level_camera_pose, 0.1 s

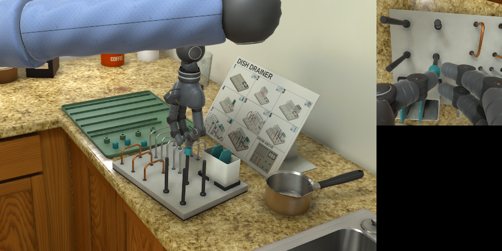R 23 668 1328, 0 100 0, -65 0 76, 0, tips 0 -13 176, 15 11 178, -15 9 178. Base. Camera 839, 2 43 90, 100 -4 0
R506667582500600500435500576000t500500500i500500500m500500500 B500500500

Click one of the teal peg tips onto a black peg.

R506668582500600500435500576000t500504500i500496500m500498500
